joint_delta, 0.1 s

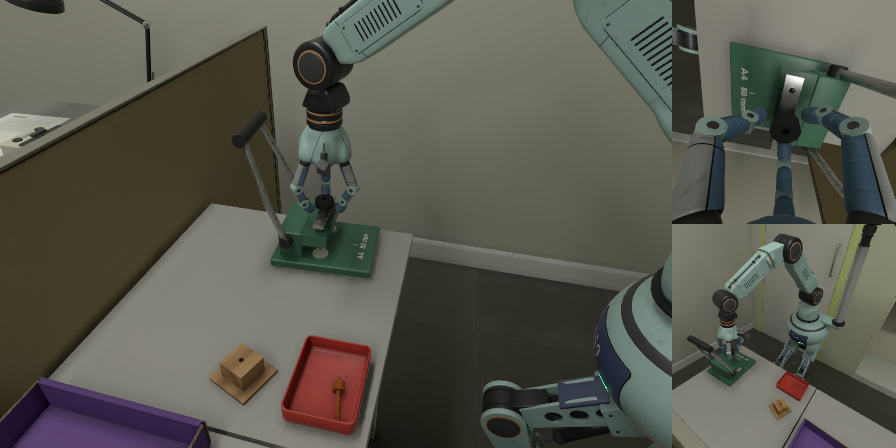R joints 12 31 86 3 53 2, 526 -117 114, 0 0 -100, 96 -26 0, 45, tips 0 -31 147, 27 16 146, -26 15 146. Torso joints 162. Base. Camera 325 568 557, 21 -79 -57, -97 -26 0

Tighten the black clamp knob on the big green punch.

R499498504496496203501t500500500i500500500m500500499 B500500500
